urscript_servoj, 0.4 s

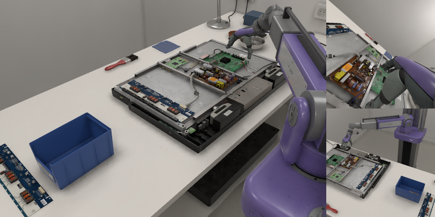R joints 50 91 148 35 -64 -58, 582 -472 1008, 10 -1 -99, 99 -1 10, 93, tips 15 -10 122, 21 103 119, 4 105 123, -12 106 119, -28 102 98. Torso joints 689. Camera -45 626 1596, 57 -56 -59, -71 -70 -2
servoj([0.8805, 1.5835, 0.148, 0.6133, -1.1250, -1.0159])
rq_move(0)
set_thumb([0.015, -0.010, 0.122])
set_index([0.021, 0.103, 0.119])
set_middle([0.004, 0.105, 0.123])
set_ring([-0.012, 0.106, 0.119])
set_little([-0.028, 0.102, 0.098])
set_torso([0.689])

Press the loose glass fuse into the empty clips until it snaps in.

halt
